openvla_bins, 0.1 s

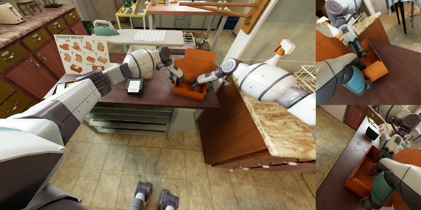R 324 -117 796, 13 47 87, -93 -24 27, 77, tips 21 12 153, 32 115 155, 6 104 155. L 137 -174 847, 2 52 86, -96 -24 17, 5, tips 21 -53 150, 30 -78 154, 6 -79 153. Base. Head 18 55. Camera 623, 0 -57 -82

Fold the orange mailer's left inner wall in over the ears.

127 122 115 128 128 129 164 128 128 128 127 124 128 128 128 128 128 128 128 128 128 128 0 128 128 128 128 128 128 128 128 128 128 128 128 128 128
